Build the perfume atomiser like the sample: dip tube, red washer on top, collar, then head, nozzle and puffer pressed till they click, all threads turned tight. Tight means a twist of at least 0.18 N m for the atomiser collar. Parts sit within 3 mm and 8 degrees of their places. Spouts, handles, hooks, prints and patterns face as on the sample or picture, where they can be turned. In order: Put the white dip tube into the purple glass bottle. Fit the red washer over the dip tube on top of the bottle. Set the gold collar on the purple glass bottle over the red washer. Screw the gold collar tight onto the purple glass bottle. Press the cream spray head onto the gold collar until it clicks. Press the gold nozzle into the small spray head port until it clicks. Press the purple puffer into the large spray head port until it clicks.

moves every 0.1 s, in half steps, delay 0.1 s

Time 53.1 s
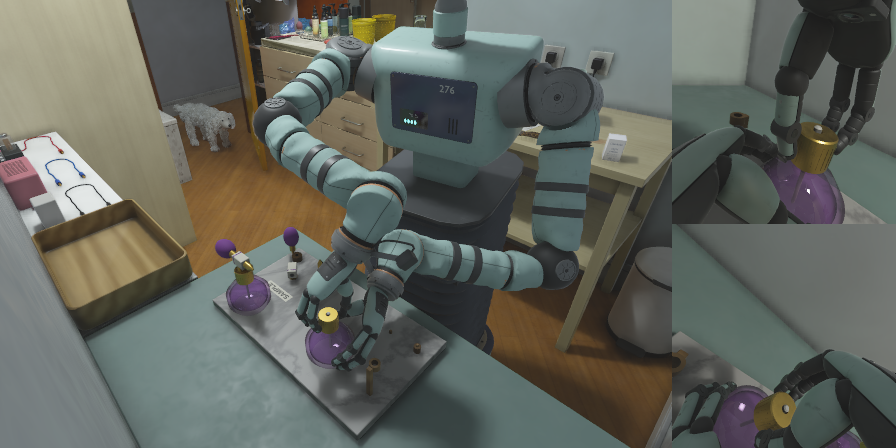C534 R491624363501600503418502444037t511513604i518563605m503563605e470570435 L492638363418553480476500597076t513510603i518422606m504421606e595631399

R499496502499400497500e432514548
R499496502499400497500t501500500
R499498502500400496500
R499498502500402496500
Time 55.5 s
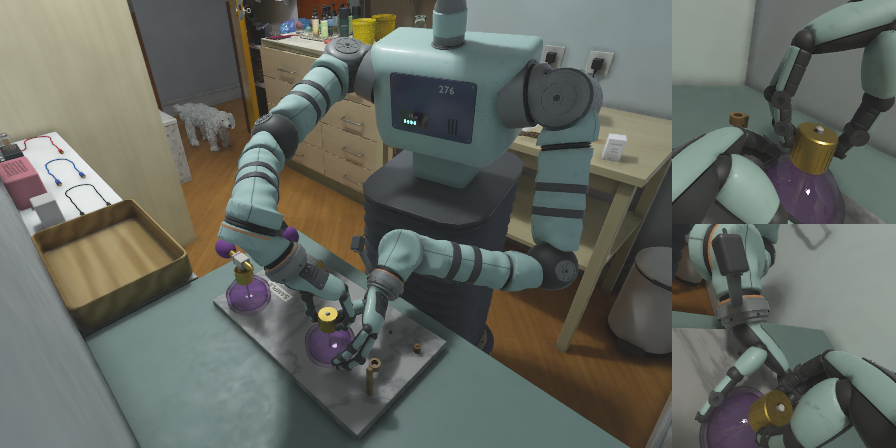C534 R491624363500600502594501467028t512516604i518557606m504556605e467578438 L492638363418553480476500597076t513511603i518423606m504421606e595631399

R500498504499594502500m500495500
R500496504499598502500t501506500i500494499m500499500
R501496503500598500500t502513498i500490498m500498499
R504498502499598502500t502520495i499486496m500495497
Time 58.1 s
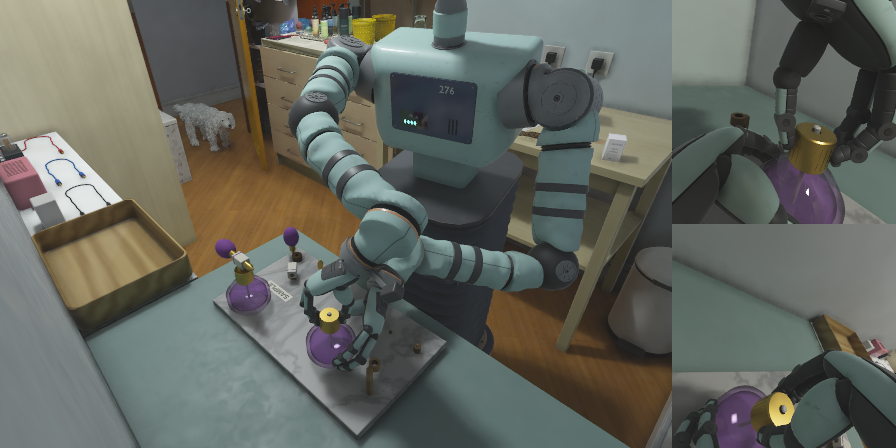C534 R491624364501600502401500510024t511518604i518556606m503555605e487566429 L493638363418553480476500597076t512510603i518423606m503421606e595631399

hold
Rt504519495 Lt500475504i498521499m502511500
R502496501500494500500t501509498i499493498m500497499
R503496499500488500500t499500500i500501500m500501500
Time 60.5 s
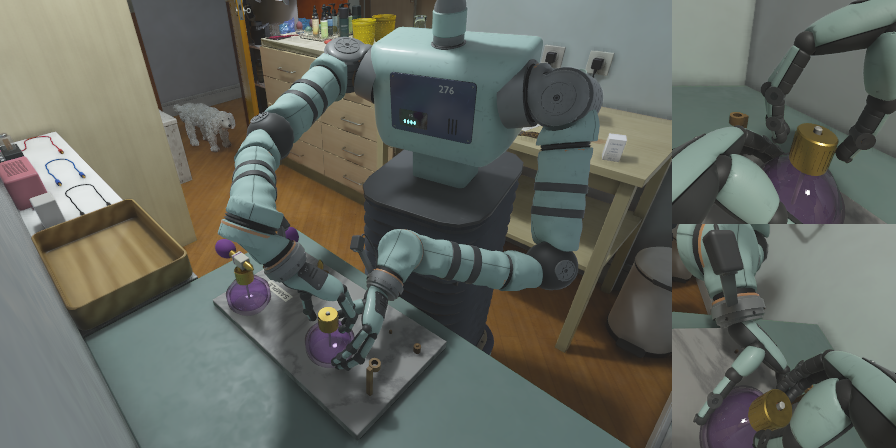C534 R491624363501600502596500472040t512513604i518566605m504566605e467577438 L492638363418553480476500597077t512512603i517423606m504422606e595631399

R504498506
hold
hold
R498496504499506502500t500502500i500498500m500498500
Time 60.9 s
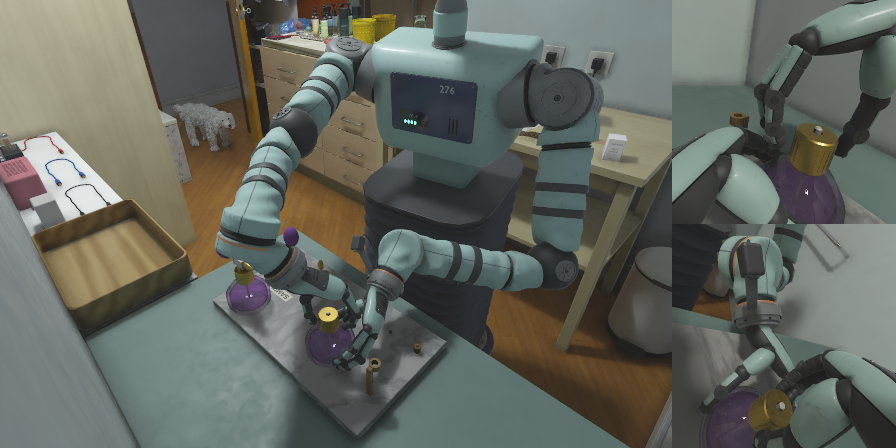C534 R491624363501600502599500490040t512513604i518566605m504566605e477574433 L493638363418553480476500597077t513512603i517423606m504422606e595631399

R500496504500512500500t500505500i500495500m500495500
R500496504500514500500m500495500
R500496504500516500500t500504500i500496500m500495500
R501496503500516500500t500504500i500496500m500495500
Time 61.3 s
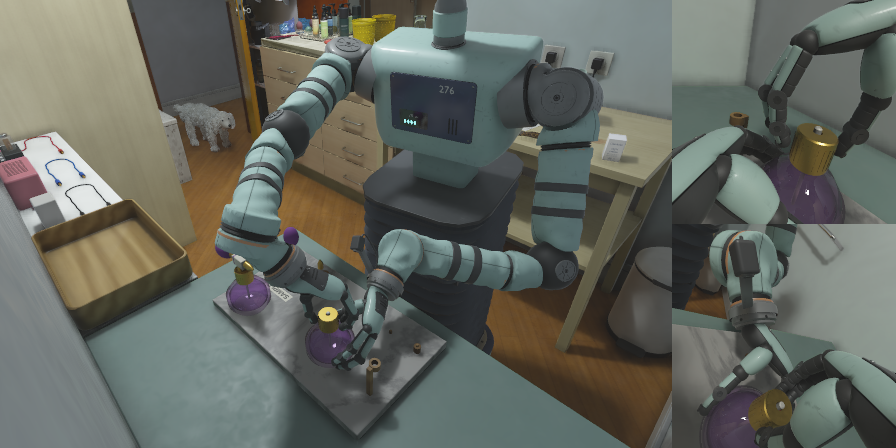C534 R491624363500600503598500483032t512517604i518562605m504562605e472575435 L492638363418553480476500597077t513512603i517423606m504422606e595631399

R501498503500520500500t500499500i500496500m500495500
R500498504499550502500i500496500m500495500
R500498504499580502500t501499500i500501500m500495500
R500496504499594502500m500495500e428492553
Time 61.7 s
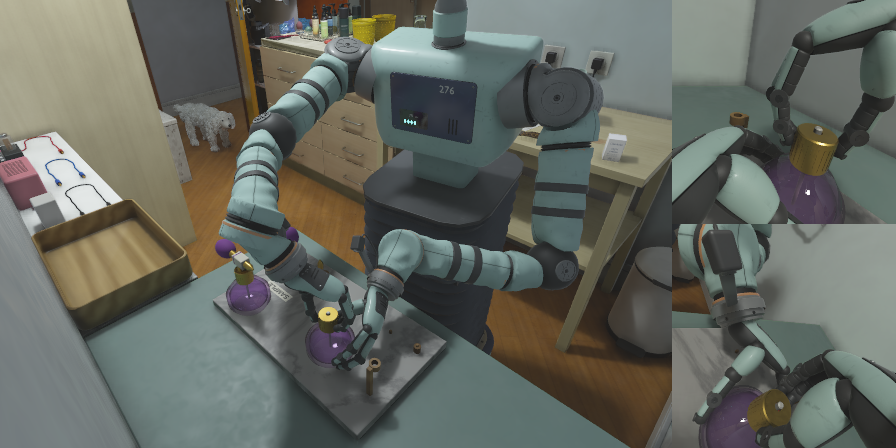C534 R491624363500600503592502460028t512517605i518558605m504556605e463578441 L493638363418553480476500597077t513512603i517423606m504422606e595631399

R500496504499598502500t501506499i500497499m500499499
R501498503499598502500t502514497i500492498m500498498
R504498502499598502500t502520495i500488497m500495497 Lt500474504i500520500m500510500
R504496502499598502500t503520495m500494497
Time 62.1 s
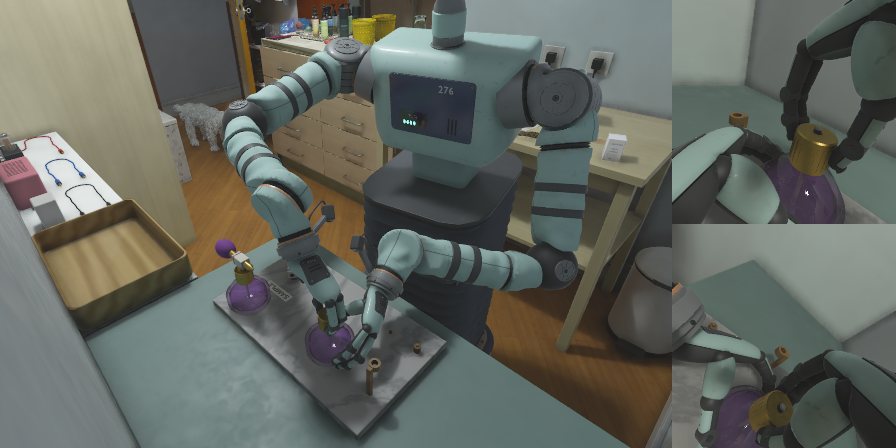C534 R491624363499600503542503410026t512518604i518557605m503554605e451573449 L492638363418553480476500597077t513512603i517423606m504422606e595631399

R504496502499598502500i499489497m500493498
R503496499499600502500
R503496499498600504500i499488497
R503496499500598504500
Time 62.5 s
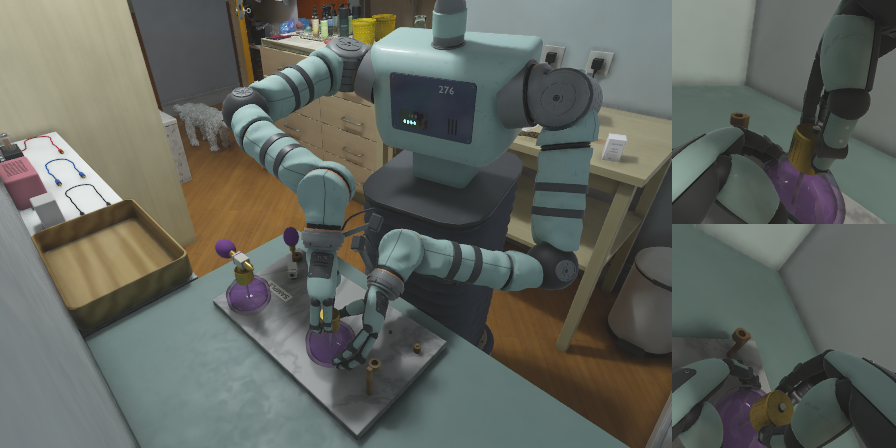C534 R491624363501600503470503405024t511519604i518557605m503554605e455567445 L493638363418553480476500597077t513511603i518423606m504422606e595631399

R503496499500598504500
R503496499500600504500
R503496499500600504500
R502496501500598504500
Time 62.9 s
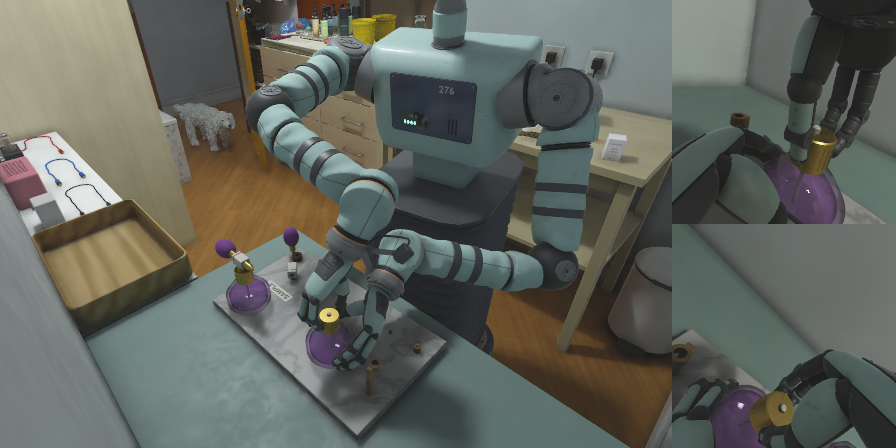C534 R491624363501600502413502450024t510519604i518557605m503554605e469564435 L493638362418553480476500597076t513511603i518422606m504421606e595631399

R504494502500592504500
R504494502501558503500 Li499522499m500512499
Rt506519495
hold
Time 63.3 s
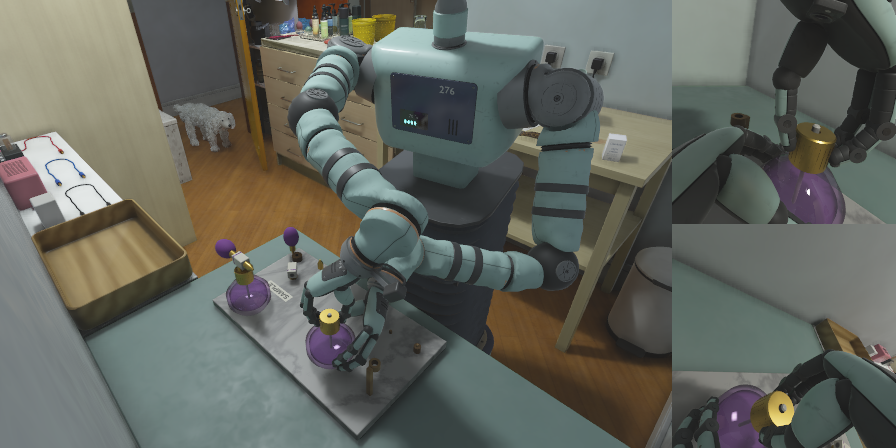C534 R491624363501600502400500509024t510519604i518557605m503554605e488565429 L493638362418553480476500597076t514510603i518422606m503421606e595631399

hold
R498496504
hold
R501496503 Lt498475503m501512499
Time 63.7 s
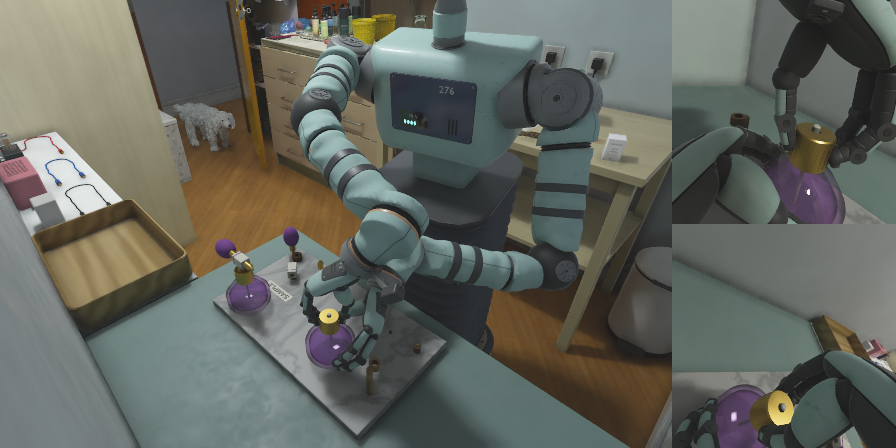C534 R491624363500600502401500510024t511519604i518557605m503554605e488565428 L493638362418553480476500597076t514510603i518422606m503421606e595631399

hold
R502496501500498500500t503511498i499492498m501496498
R500496500500492500500t500502500i500499500m500499500
R500496500500488500500t500499500i500501500m500501500
R500496500500486500500t500499500i500501500m500501500
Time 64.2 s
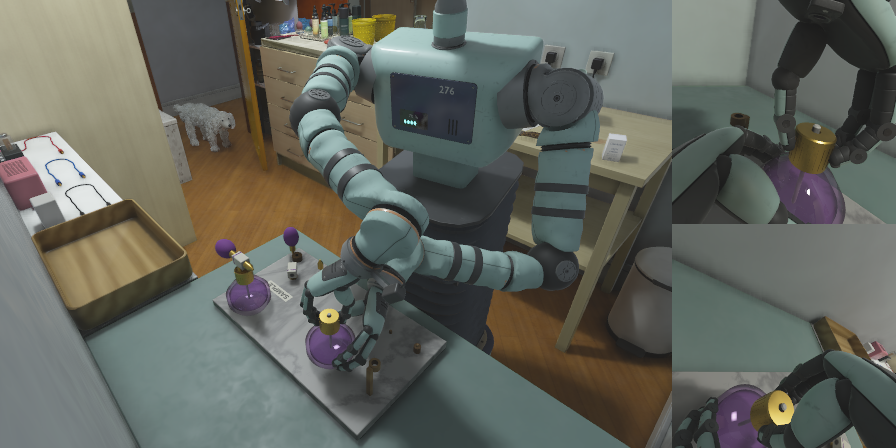C534 R491624363500600502400500508025t511519604i517558605m503555606e487565429 L493638362418553480476500597076t513510603i518422606m504421606e595631399

R502496501501472498500t501498500i500502500m500502500
R501496503501438498500t501498500i500502500
R500496504499412497500t501494500i500506500m500508499
R498496504500402496500t501497500i500505500m501509499
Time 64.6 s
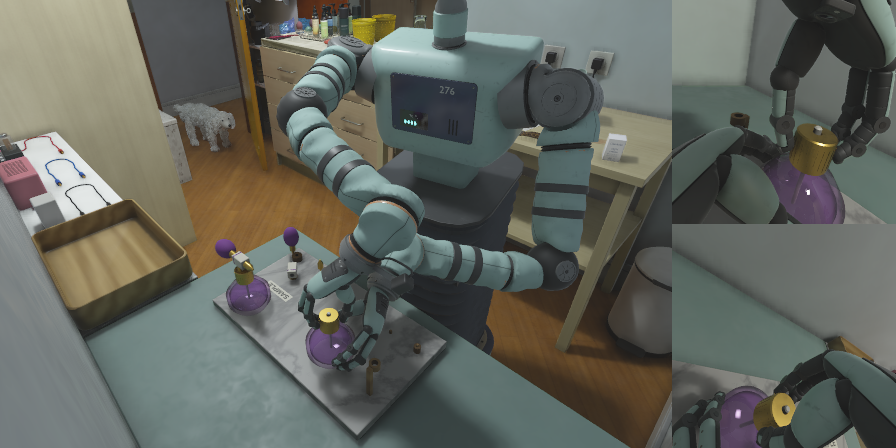C534 R491624363500600503401500489030t511517604i518560605m502558606e479564431 L493638362418553480476500597076t512511603i518423606m504421606e595631399

R498496504500400496500t501498500
R501498503499400497500m501502500
R501498503499400497500
R499498502499400497500e443516547
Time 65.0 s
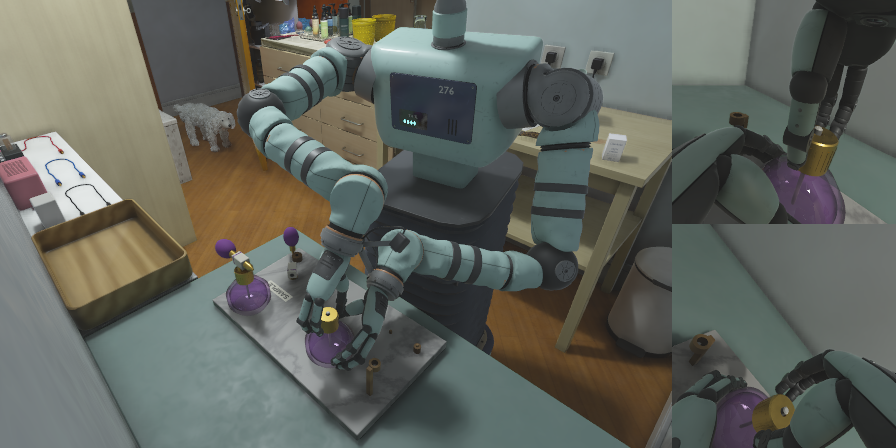C534 R491624363500600503441502419040t512513604i518565605m503567605e460567441 L492638363418553480476500597076t512511603i518423606m504422606e595631399

R499498502500400496500m500499500
R499498502500400496500
R500496500500402496500
R498496499500402496500
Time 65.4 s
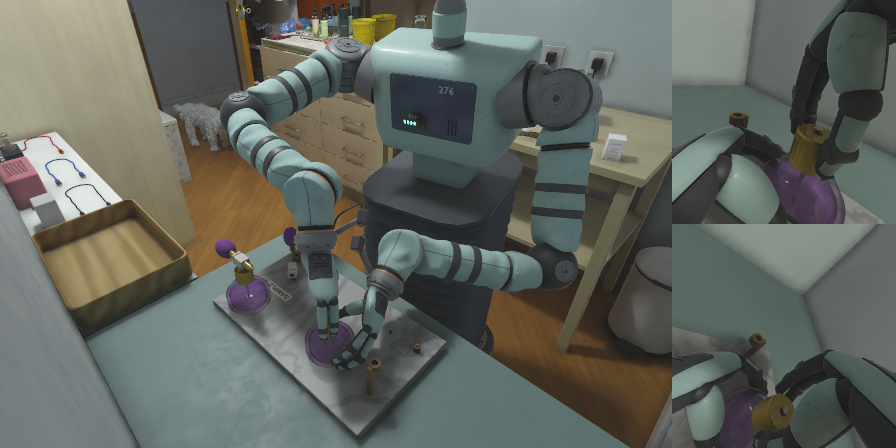C534 R491624363500600503514503401040t512513604i518565605m503566605e451571449 L492638363418553480476500597076t512511603i518423606m504422606e595631399

R500498500500400496500
R500498500499400497500
R502496501499406497500
R504496502499422497500
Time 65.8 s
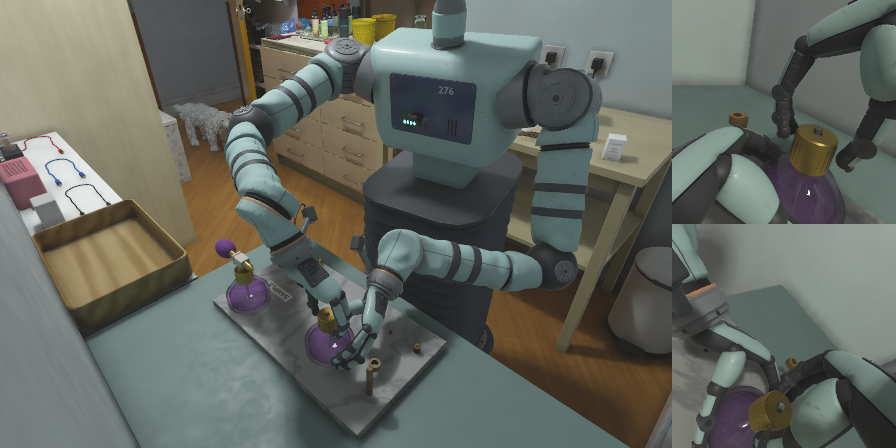C534 R491624363500600503577502437040t512513604i518565605m503565605e456577446 L492638363418553480476500597076t512511603i518423606m504422606e595631399

R504496502498434499500
R501498503499442502500
R502498505499464502500
R504496506 Lt501474504i498520499m501510500
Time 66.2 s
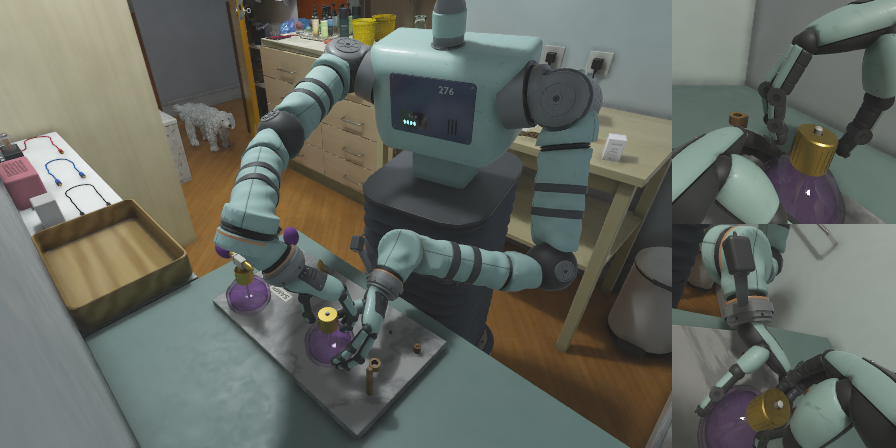C534 R491624363501600502598499480040t512513604i518565605m503565605e474575434 L492638363418553480476500597076t512511603i518423606m504422606e595631399

hold
hold
R499496506500508500500t501503500i500497500m500497500
R499496506500514500500t501505500i500495500m500495500
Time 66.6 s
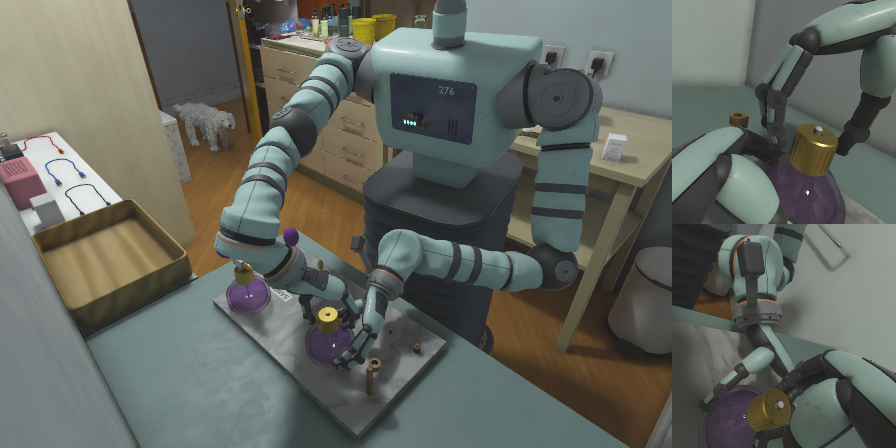C534 R491624363500600502599500490040t512513604i518565605m503565605e477574433 L492638363418553480476500597077t512512603i518423606m504422606e595631399

R499498506500514500500i500495500m500495500
R501498507500514500500t500504500i500495500m500495500
R502496505500514500500t500504500i500494500m500495500
R500496504500520500500t500499500i500494500m500495500
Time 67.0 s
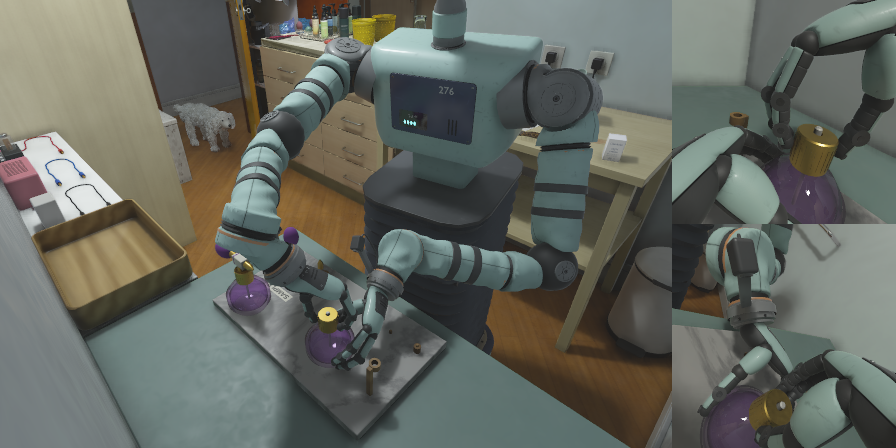C534 R491624363500600502598500481031t513517604i518560605m503561605e470576437 L492638363418553480476500597077t512512603i518423606m504422606e595631399

R500498504499550502500i500500499m500495500
R500498504501582503500m500495500e422504555
R499498506499596502500i500501500m500497500
R500498504499598502500t501508499i500494499m500498499
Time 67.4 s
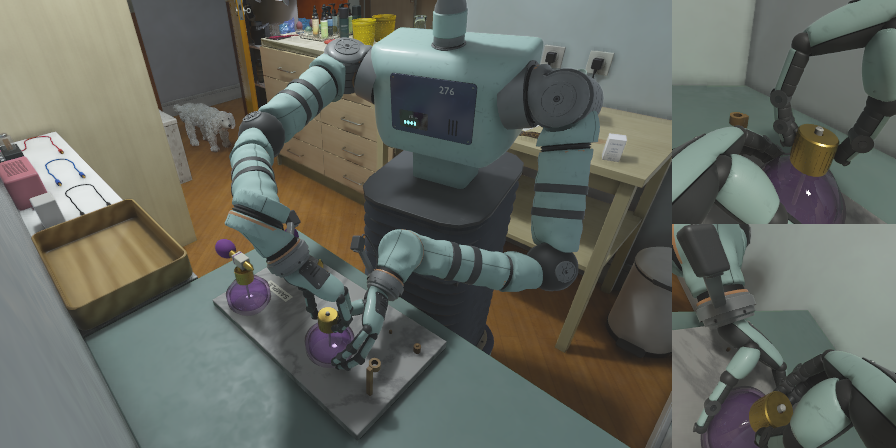C534 R491624363499600503584502445028t512516604i518558605m503555606e458578444 L492638363418553480476500597076t513512603i518424606m504422606e595631399

R501496503499598502500t501515497i500489498m500495498
R502496501499598502500t502520495i499486496m500493496
R504496502499598502500
R504496502499598502500t503519495m501492497
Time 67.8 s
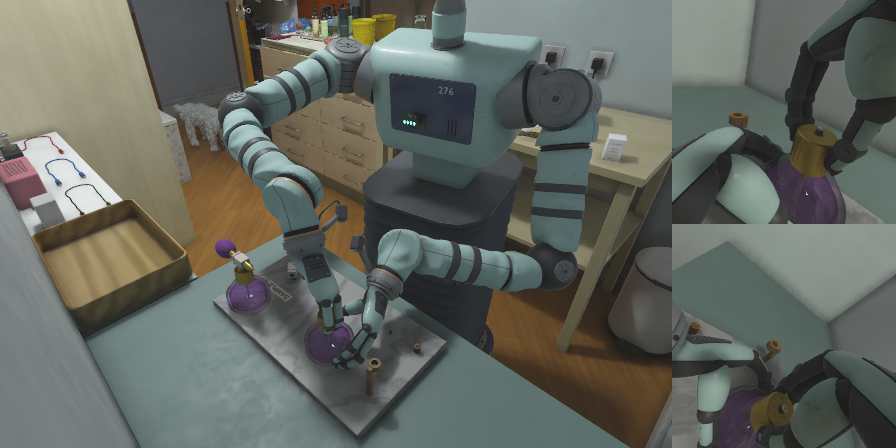C534 R491624364500600503525503403025t512518604i518556605m503555605e450569449 L492638363418553480476500597077t513512602i517424606m504422606e595631399

R502496501499598502500i500487496
R502496501498598504500
R502496501500600504500
R502496501500598504500
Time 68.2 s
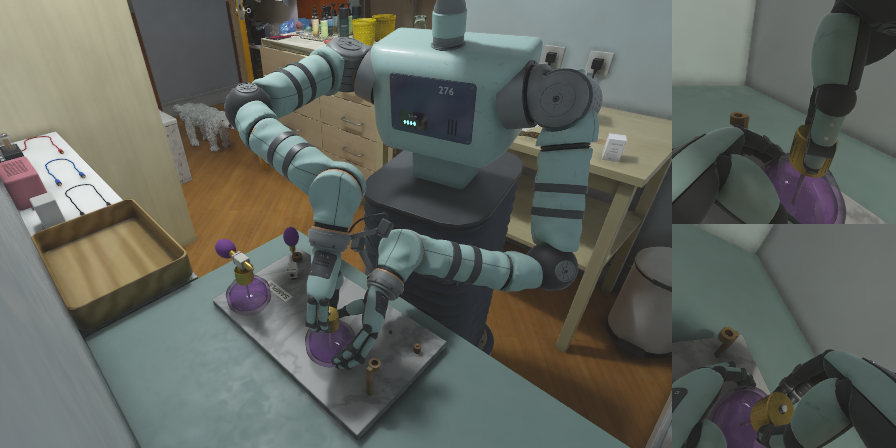C534 R491624364501600503462503408024t512518604i518556605m504555605e457565443 L493638363418553480476500597077t513512602i517424606m504422606e595631399

R502496501500598504500
R504496502500600504500
R504496502500600504500
R504494502501592503500
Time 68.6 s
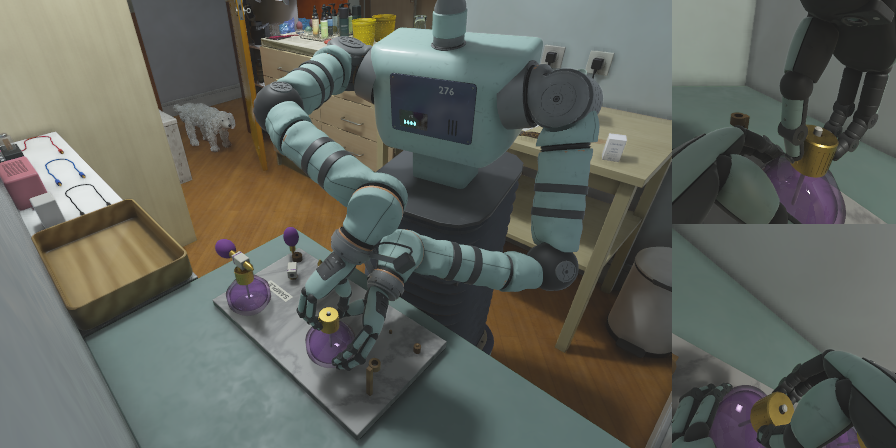C534 R491624364501600502409502458024t512519604i518556605m504555605e474562433 L493638363418553480476500597077t513512602i517424606m504422606e595631399

R504494502501556503500
R502496501501520503500
R501496503
hold
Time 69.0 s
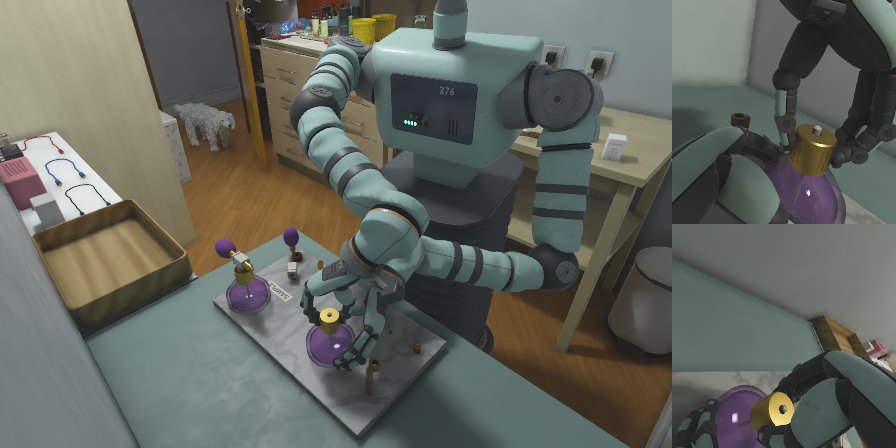C534 R491624363500600502401500510024t511519604i518556605m504555606e488564428 L493638362418553480476500597077t513512603i517423606m504422606e595631399

R501494503500498500500t503514497i499490497m500494498
R501496503500494500500t501505499i500497499m500498499
R501496503500488500500t500499500i500501500m500501500
R500496504500486500500i500501500m500501500
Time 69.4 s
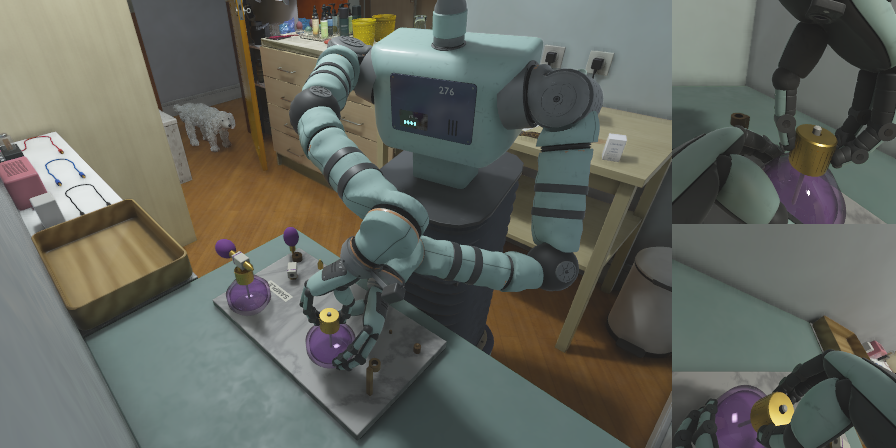C534 R491624364500600502400500509025t512519604i518557605m503556606e488563428 L493638362418553480476500597077t513512603i517423606m504422606e595631399

R500496504499480497500t500498500i500501500m500501500
R500496504499450497500t500497500i500501500m500502500
R500496504501418498500t500494500i500505500m500507499
R498496504501402498500t501496500i500506500m500509499e412502539
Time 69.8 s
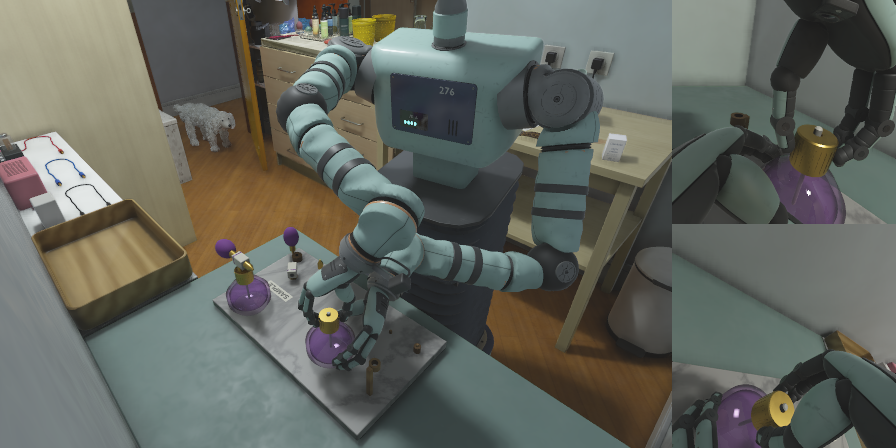C534 R491624364501600502400501494029t512517604i518560605m503558606e480562430 L493638363418553480476500597077t513512603i517423606m504422606e595631399

R499498502499400497500t501498500m500506499 Lm499510499
R499496502500402496500t501500500m500502500
R499498502500402496500
R499498502499400497500i500499500
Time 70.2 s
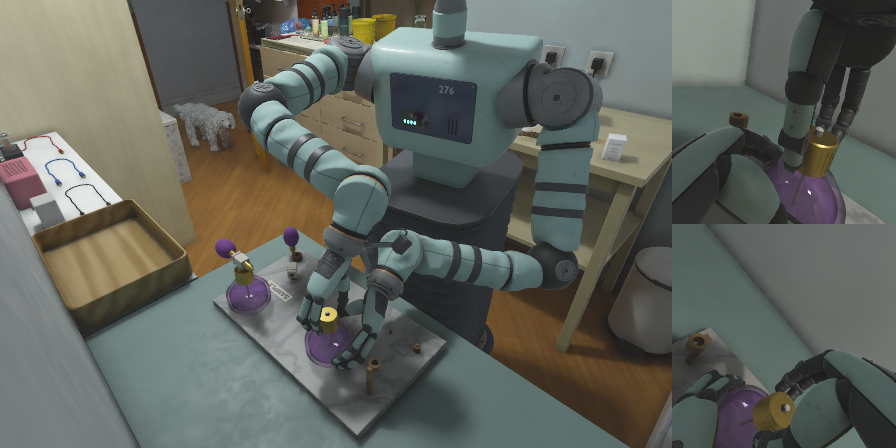C534 R491624364500600503430502429040t512513604i518565605m503566605e461564440 L492638363418553480476500597077t513512603i517424606m504422606e595631399

R499498502499400497500e452518542
R499498502500400496500
R499498502500400496500
R498498499500402496500
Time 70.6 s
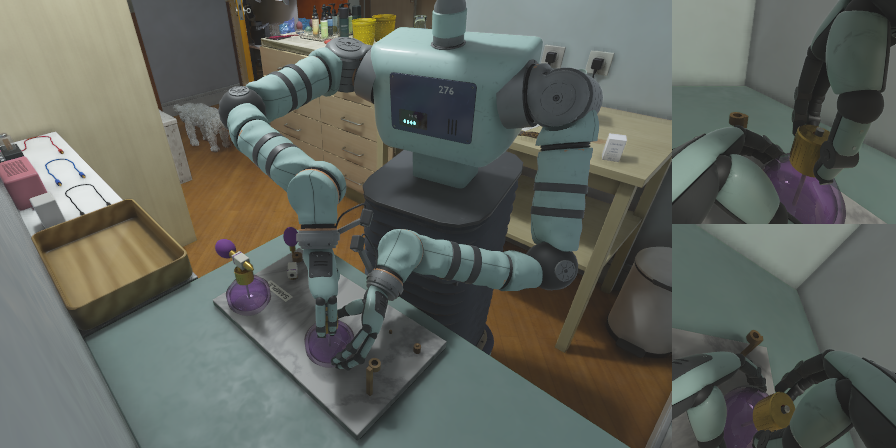C534 R491624364500600503508503400040t513513604i518565605m503566605e451568449 L492638363418553480476500597076t513512603i517424606m503422606e595631399

R498498499500402496500
R500496500500400496500
R502496501499402497500
R504498502499410497500
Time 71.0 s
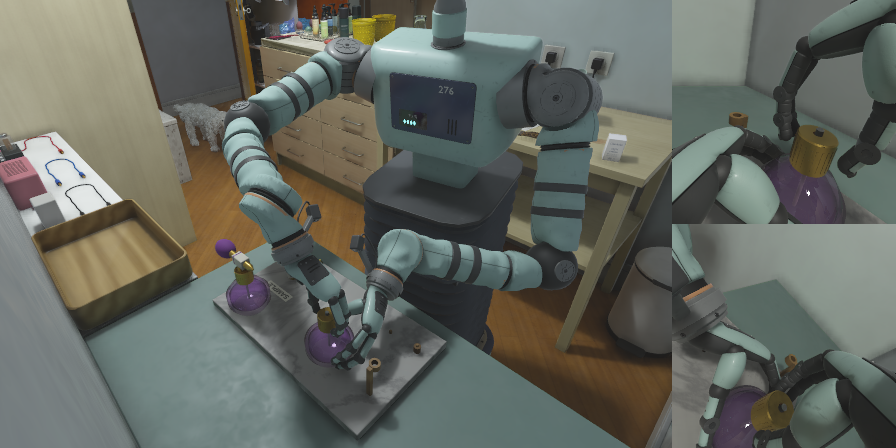C534 R491624364500600503574502432040t513513604i518565605m503566605e454576447 L492638363418553480476500597076t513512603i517424606m503422606e595631399

R502498501498420499500
R504496502500436500500 Lt499474504i500520499
R503496503500466500500
R502496505
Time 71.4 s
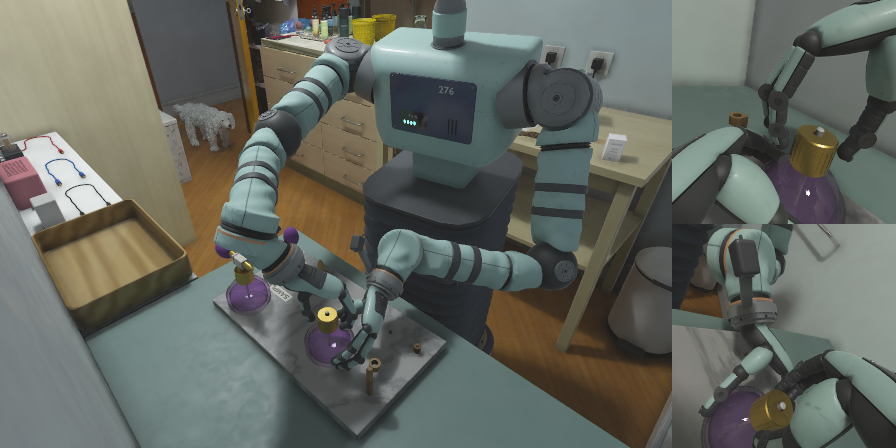C534 R491624363501600502598499481040t513513604i518565605m503566605e472575435 L492638363418553480476500597076t513512603i517424606m503422606e595631399

hold
hold
hold
R501498503499506502500t500502500i500498500m500498500
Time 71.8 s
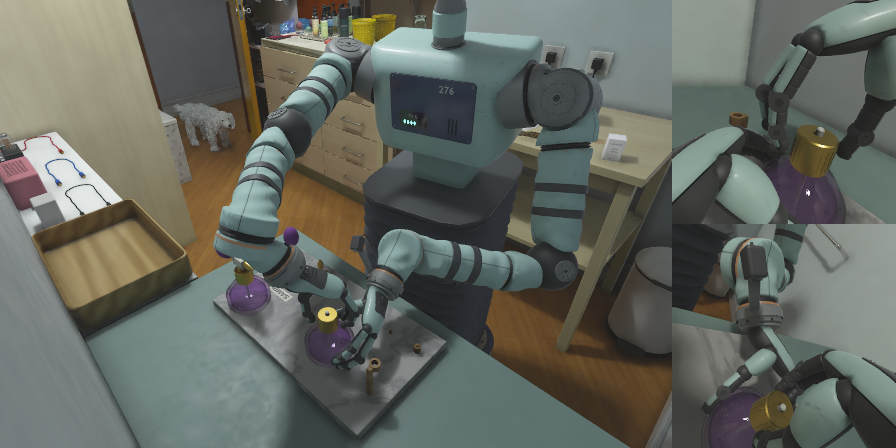C534 R491624364501600502599499490040t513513604i518565605m503566605e474574434 L492638363418553480476500597076t513512603i518424606m503422606e595631399

R500498504499512502500t500505500i500495500m500495500
R499498506500516500500i500495500m500495500
R499498506500516500500t500504500i500495500m500495500
R500496504500514500500t500504500i500494500m500495500
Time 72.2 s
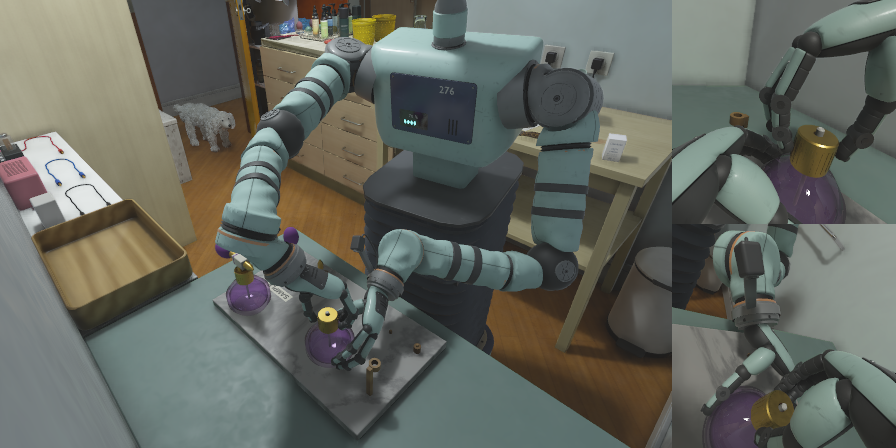C534 R491624364500600502599500484034t513516604i518562605m503562605e470576437 L492638363418553480476500597076t513512603i518424606m503422606e595631399

R500498504500520500500i500499500m500495500
R501498503501550503500t500499500m500495500
R499498502501580503500t501500500i499497499m500499500e428498551
R498498504499594502500t501508499i499492498m500498499
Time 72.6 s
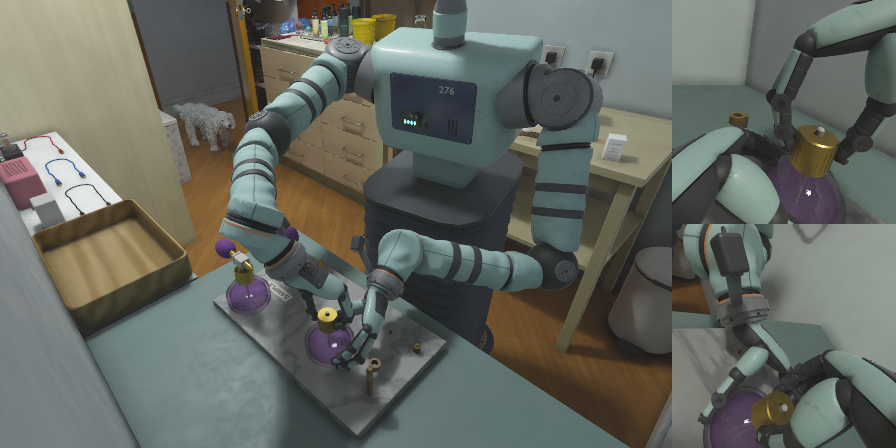C534 R491624364499600503592502461028t512518604i518559606m503557606e462577442 L492638363418553480476500597076t513512603i518424606m503422606e595631399

R500496504499598502500t501515497i499488497m500496498
R500496504497598501500t502519495i499485496m500494497
R501496503497598501500
R502496501499598502500t503518495m501493498
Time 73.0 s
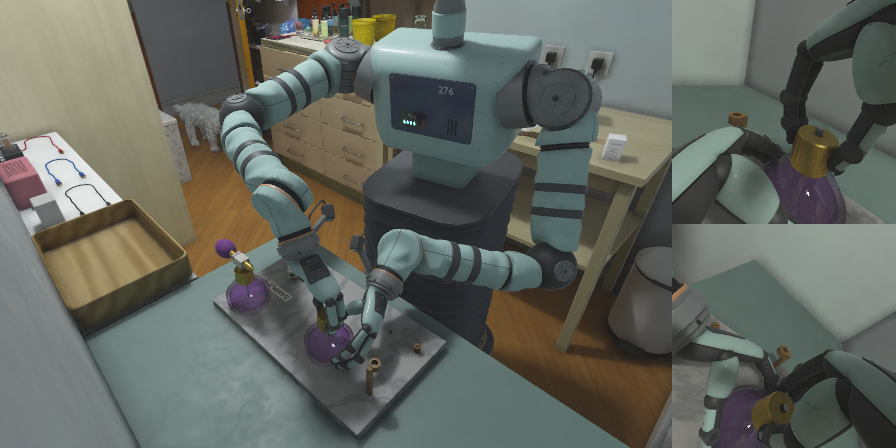C534 R491624364499600503551503414025t512519604i518558605m503557605e450570450 L492638363418553480476500597077t513512602i518424606m503422606e595631399

R502496501499598502500i500485496
R502496501499600502500
R502496501501600503500
R502496501500598504500 Lt498473505m501509500
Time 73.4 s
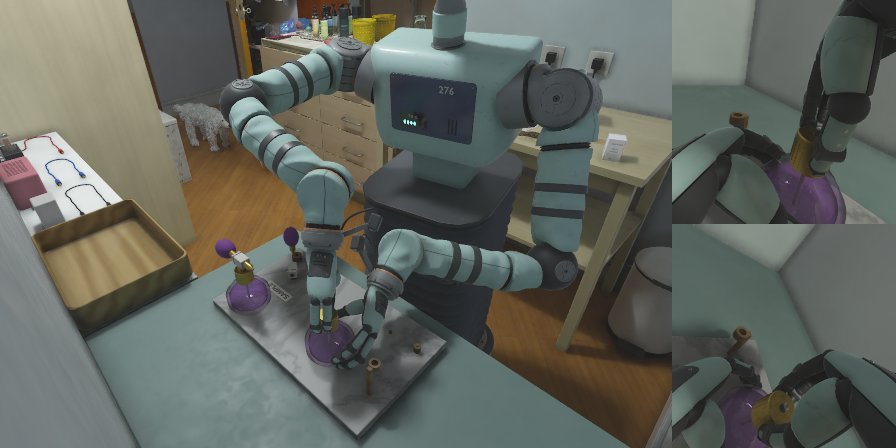C534 R491625364501600503480503402025t512520604i518558605m504557605e454563445 L492638363418553480476500597077t513512602i518424606m503422606e595631399

R501496503500598504500e576482449
R501496503500600504500
R502496501502600505500 Lt498473505i499519500
R502496501503598503500
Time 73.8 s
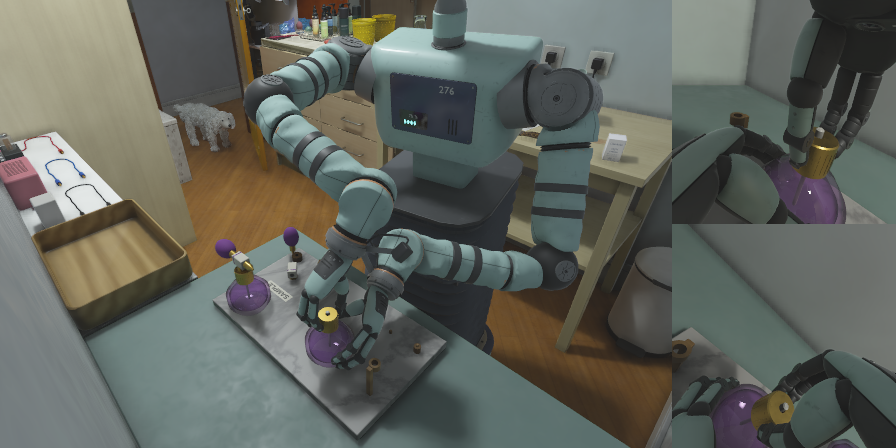C534 R491625364501600502413502450024t512520604i519557606m504556605e469560435 L493638363418553480476500597078t513513602i518424606m504422606e595631399

R501496503501592503500
R503494503500558504500
hold
hold
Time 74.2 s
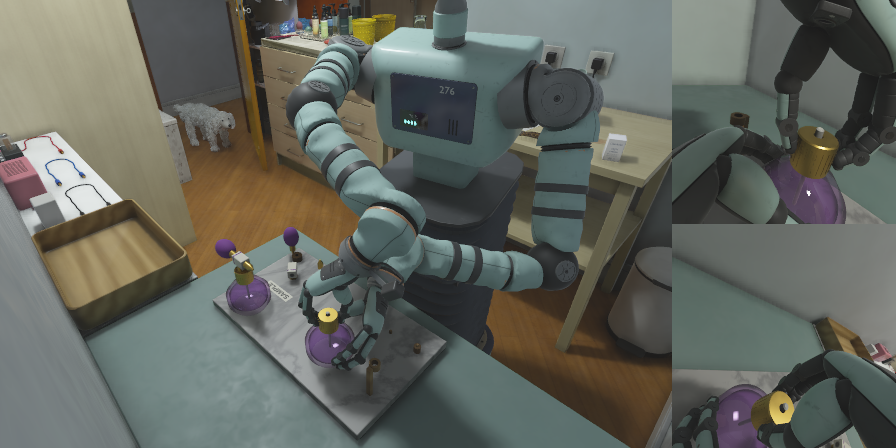C534 R491625364501600502400501507024t512520604i519557606m504556605e487561428 L493638363418553480476499597078t513513602i518424606m504422606e595631399

R500496504500500500500
Rt502514497i499489497m500495498
R501496503500494500500t501505499i499496499m500498499
R499496502500488500500t500499500i500501500m500501500
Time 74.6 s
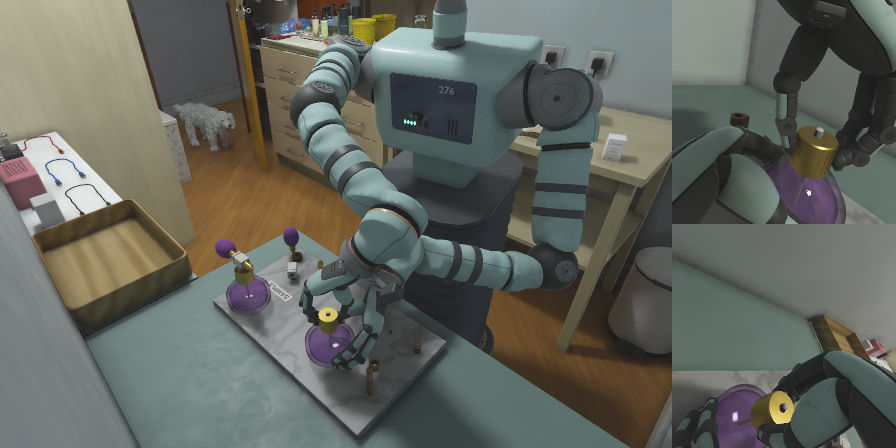C534 R491625364500600502401500510025t512520604i519557606m504556605e488562428 L493638363418553480476500597078t513513602i518423606m504422606e595631399

R498496504500486500500t500499500i500501500m500501500
R500496504500480500500t500498500i500501500m500502500
R499498502499450497500t500498500i500502500m500502500
R499498502500418496500t500495500i500506500m500507500
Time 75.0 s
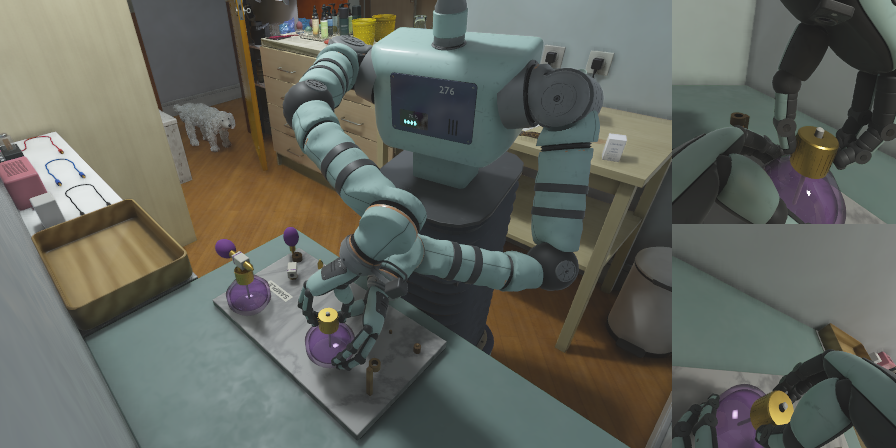C534 R491624364500600502400500501028t513518604i519560606m504558606e485560429 L493638363418553480476499597078t513513602i518423606m504422606e595631399

R498496504499402497500t500496500m500507500
R498496504499400497500
R498496504499400497500i499501499m500502499e418514548
R499498502500400496500
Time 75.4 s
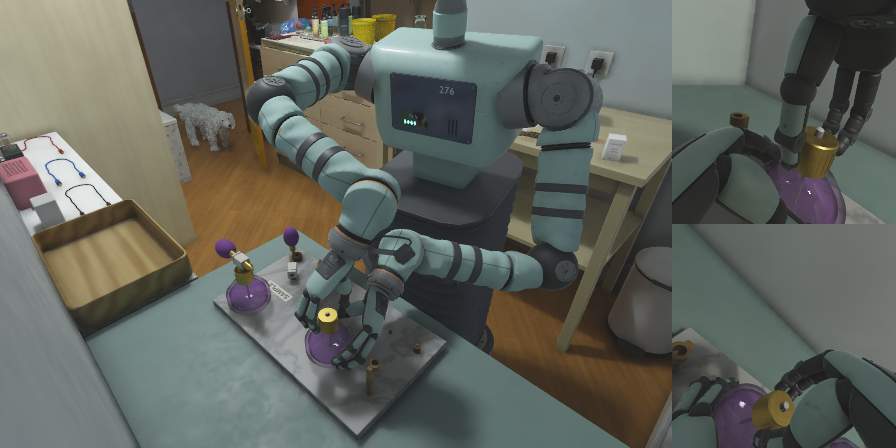C534 R491624364500600502418501443038t513514604i519565606m504565606e466561437 L493638363418553480476499597078t513513602i518423606m504422606e595631399

R501498503500402496500
R499498502499402497500
R499498502499400497500
R497498501500400496500
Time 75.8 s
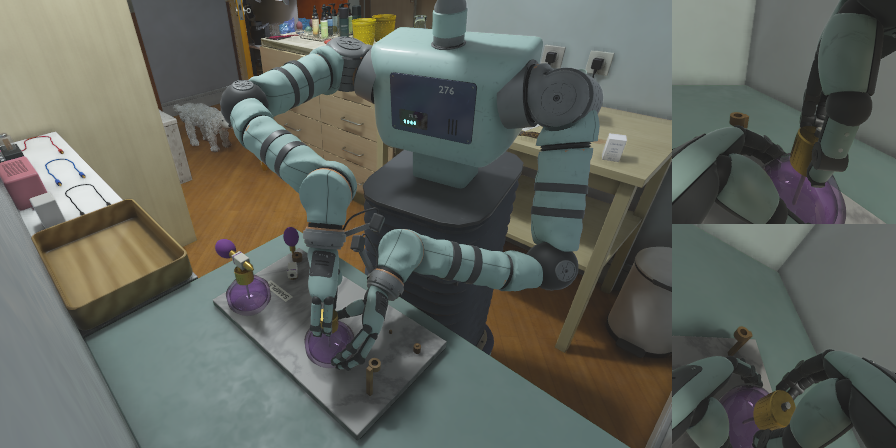C534 R491625364500600503488503401040t513513604i518566605m504566605e452565447 L492638363418553480476499597078t513513602i518423606m504422606e595631399

R498496499500402496500
R498496499500402496500
R500498500500400496500
R502500501499400497500
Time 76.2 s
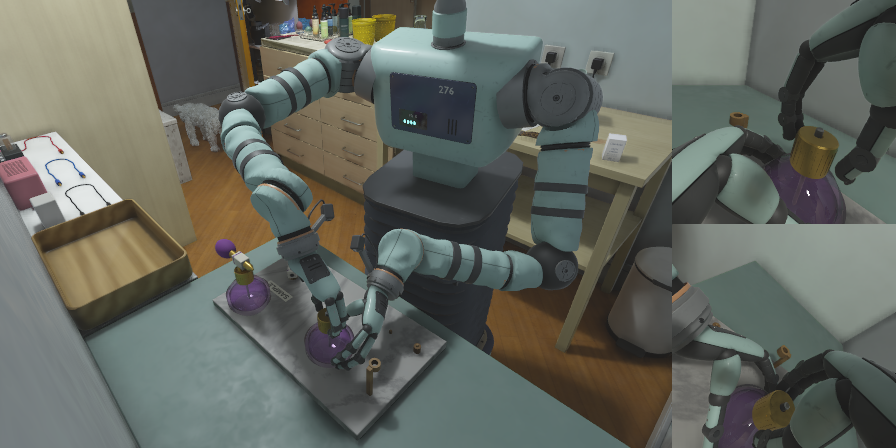C534 R491624364499600503551503414040t513513604i518566605m504566605e451572449 L492638363418553480476500597078t513513602i518423606m504422606e595631399

R502498501499408497500
R502496501499418497500
R503498503498438499500
R504498506499468502500
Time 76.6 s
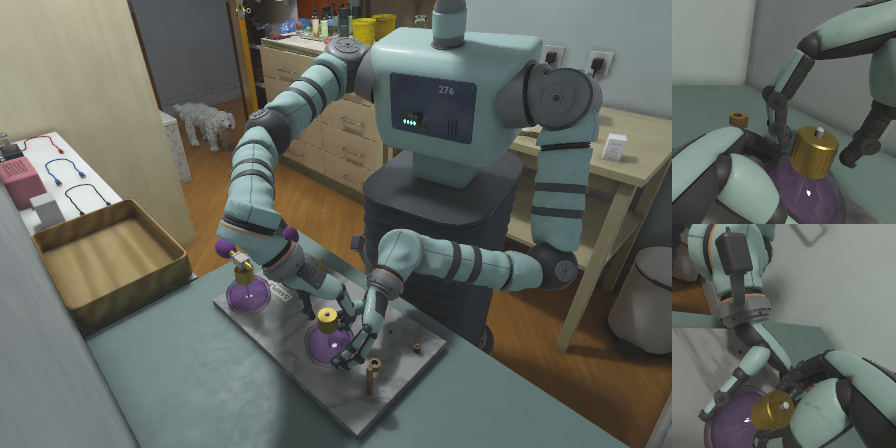C534 R491624364501600502597499476040t513513604i518566605m504566605e467576438 L492638363418553480476499597078t513513602i518423606m504422606e595631399

hold
R498496504
hold
hold
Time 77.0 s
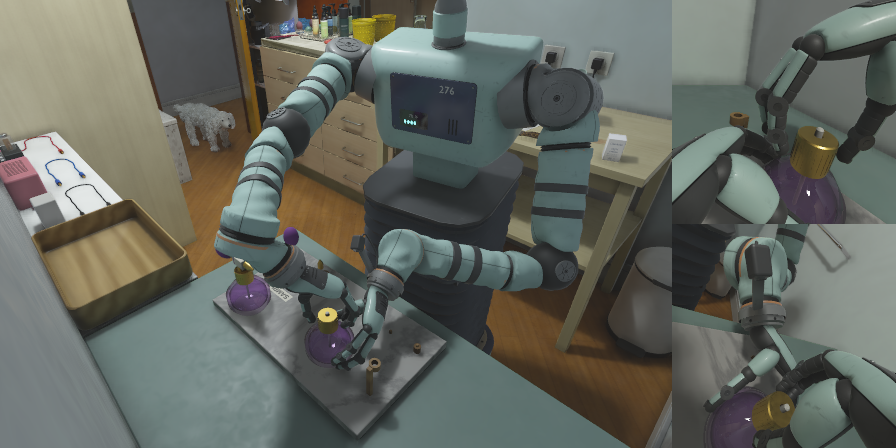C534 R491625364501600502600500490040t513513604i518566605m504566605e474574434 L493638363418553480476499597078t513513602i518423606m504422606e595631399

R501496503500508500500t500505500i500495500m500496500
R501496503500514500500
R500498504500514500500t500505500m500496500
R500498504500514500500t500504500i500496500m500496500
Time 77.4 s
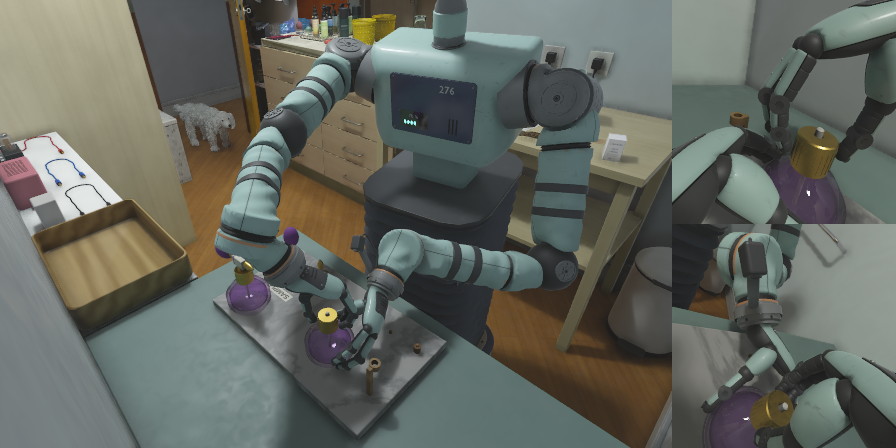C534 R491624364500600502599500486035t513515604i518563605m504564605e471575436 L493638363418553480476499597078t513513602i518423606m504422606e595631399

R500496504500514500500t500499500i500496500m500496500
R500498504500520500500m500496500
R499498502499550502500i500502500m500496500e444502536
R499496502501582503500t501501500i500501500m500501500
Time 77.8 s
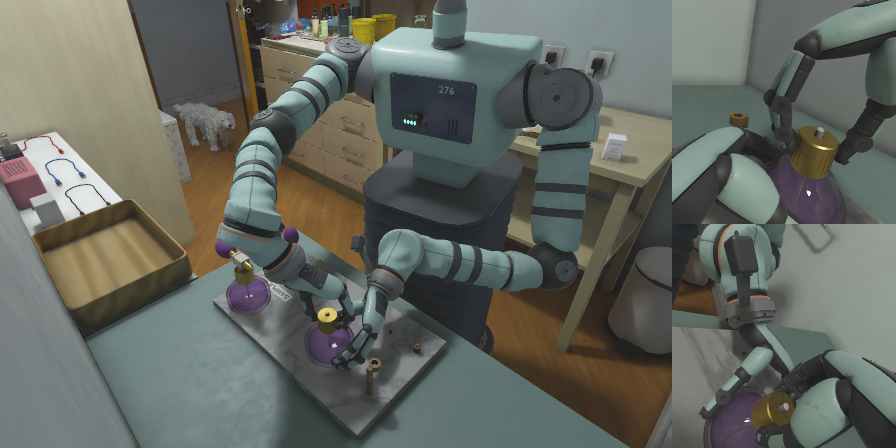C534 R491625364500600503596500472029t512517604i518559605m504559605e466576439 L492638363418553480476499597078t513513602i518423606m504422606e595631399

R498498504499596502500t501508499i500496500m500499500
R498498504499598502500t501515497i500490498m500497499
R501496503499598502500t502519495i499487497m500494498
R503496503499598502500
